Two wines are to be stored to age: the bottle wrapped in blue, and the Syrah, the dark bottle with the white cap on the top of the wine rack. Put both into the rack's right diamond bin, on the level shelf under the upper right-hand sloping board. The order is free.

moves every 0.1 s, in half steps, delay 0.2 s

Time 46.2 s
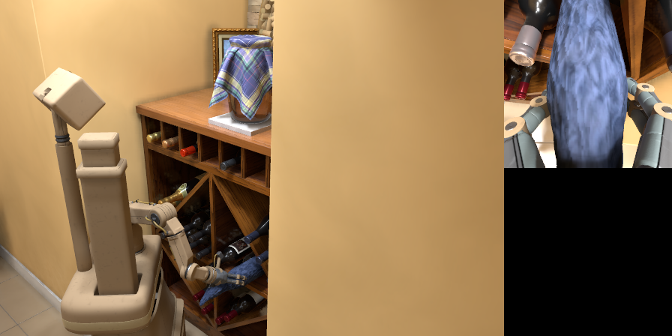C524 R493774596568553551573460445065t500459622i510541623m490536623e431698585

R557522544504506487500
R547510543
R539498543
R536494544
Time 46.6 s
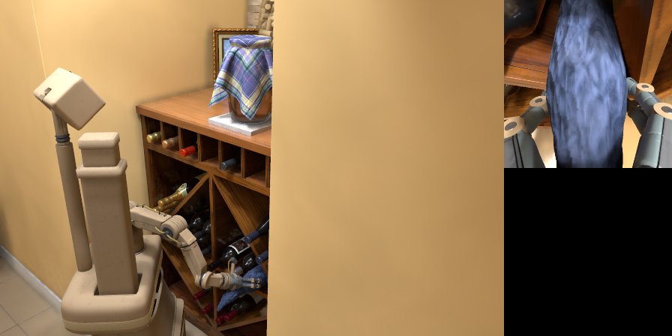C524 R507783605574546550567455441065t500459622i510541623m490536623e438713591

R536492544
R533492541
R530492538
R526492534
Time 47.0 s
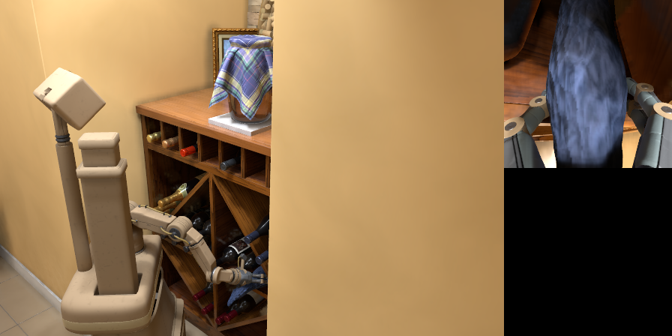C524 R516784615574545549567454441065t500459622i510541623m490535623e441718599

R523492529
R518492522
R511496515
R508496510
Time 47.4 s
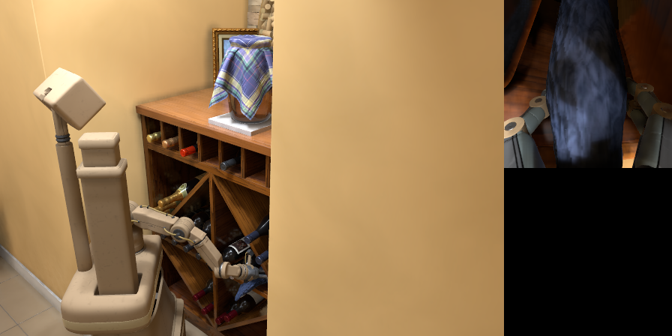C524 R522785622574545549567454441065t500459622i510541623m490535623e442722604

R505498507
R503496506
R503502506t500532493i500475496m500476495
Rt500511500i500491500m500492500
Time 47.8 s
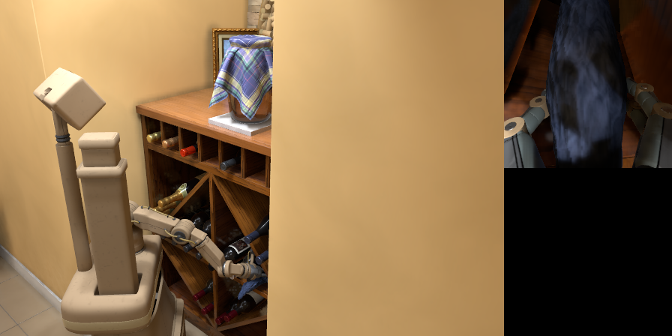C524 R524786625575545549567454441065t500459622i510541623m490535623e442725606

Rt500499500i500501500m500501500
Rt500499500i500501500m500501500
Rt500499500i500502500m500502500
Rt500499500i500502500m500502500
